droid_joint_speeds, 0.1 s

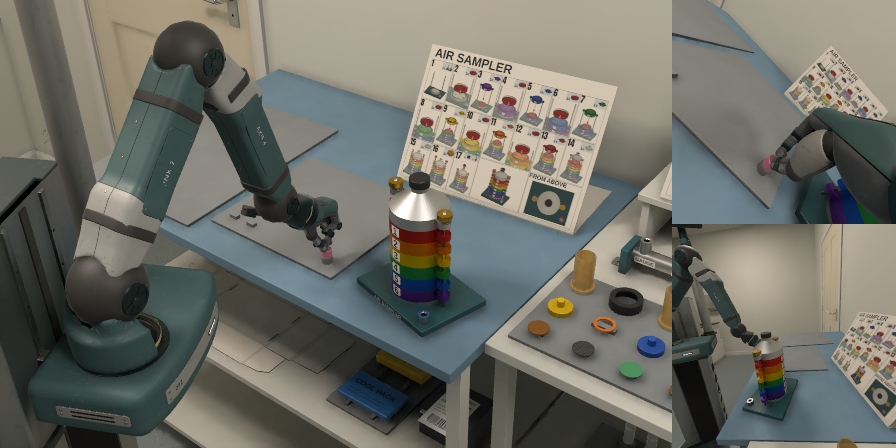R joints -69 34 127 -28 0, 232 491 53, 6 16 -99, 35 92 17, 0, tips 15 38 124, 16 56 125, 7 44 68. Torso joints 670. Base. Camera 658 -908 1085, -23 80 -56, 97 24 -6

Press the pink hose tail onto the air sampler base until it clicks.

[-0.02, -0.30, 0.07, 0.23, 0.01, 1.00, 0.000, 0.000, 0.000, 0.000, 0.000, 0.000, 0.000, 0.000, 0.000, 0.000, 0.000, 0.000, 0.00]
